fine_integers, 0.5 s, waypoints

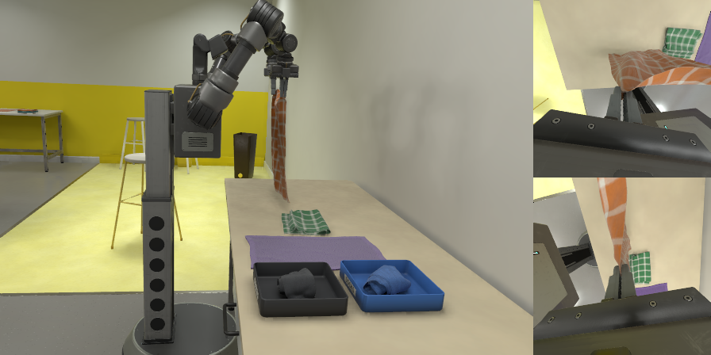R 395 5 1332, 3 17 -99, 100 0 3, 2. L 399 286 1330, 3 -13 -99, -26 -96 12, 6. Base. Camera 56 -1819 1385, 15 96 -22, 99 -14 5
39469,536,133158,-21437,-21443,-2121,185,39905,28589,132982,29909,-3926,646,607,0,0,0

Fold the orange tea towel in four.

38610,446,131162,-21561,-21609,-2231,0,39228,28906,130871,30025,-3995,854,498,25,0,0
